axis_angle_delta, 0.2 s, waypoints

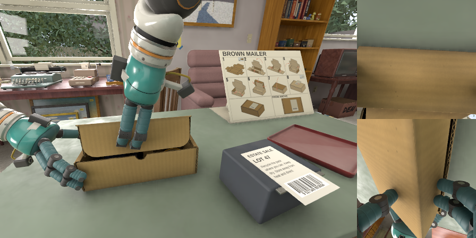R 479 1 116, 36 31 -88, -93 6 -36, 46, tips 0 -32 145, 12 33 146, -12 29 146. L 528 92 36, -7 -84 -54, 100 -7 -1, 126, tips 0 84 140, 12 -81 142, -12 -83 140. Base. Camera 193 -24 250, 89 -24 -39, -26 -97 0

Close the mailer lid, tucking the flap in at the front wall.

right position: -0.6 0.0 -1.4; rotation: -0.05 1.00 0.00 9.6; gripper: 3.1; thumb: 0.0 0.4 0.0; index: 0.0 -0.6 0.0; middle: 0.0 -0.3 0.0
left position: 0.1 0.0 0.0; thumb: 0.0 -1.3 0.5; index: 0.0 1.0 0.3; middle: 0.0 1.2 0.5
base: 0.0 0.0 0.0
